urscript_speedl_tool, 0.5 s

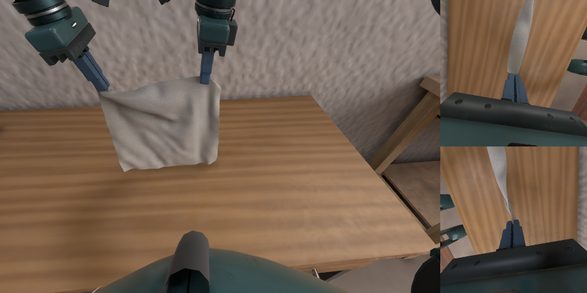R -33 188 406, -18 98 8, -10 -10 99, 2. L -249 189 378, 16 98 11, 11 10 -99, 2. Base. Head -7 45. Camera 1295, 0 70 71, 100 0 0

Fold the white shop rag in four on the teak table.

speedl(in_tool([0.001, 0.047, -0.023, 0.00, 0.00, 0.00]), a=5) # right
rq_move(244) # right
speedl(in_tool([0.006, -0.047, -0.023, 0.00, 0.00, 0.00]), a=5) # left
rq_move(247) # left
set_base([0.000, 0.000, 0.000])
set_head([0.00, 0.00])
